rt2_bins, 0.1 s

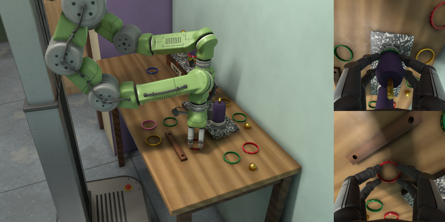R 402 -222 822, -1 0 -100, 35 94 0, 35, tips 19 -25 145, 18 26 146, -18 25 145, -18 -28 146. L 486 -13 871, 0 0 -100, 95 31 0, 41, tips 19 29 146, 18 -28 146, -18 -26 146, -18 27 146. Base. Camera 108 -1111 1617, 17 80 -58, 98 -22 -2

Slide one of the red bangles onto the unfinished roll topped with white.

0 132 131 143 128 128 128 214 128 128 128 128 128 128 128 128 128 128 128 128 128 128 136 128 128 128 117 128 129 128 128 127 128 128 128 128 128 129 128 128 128 128
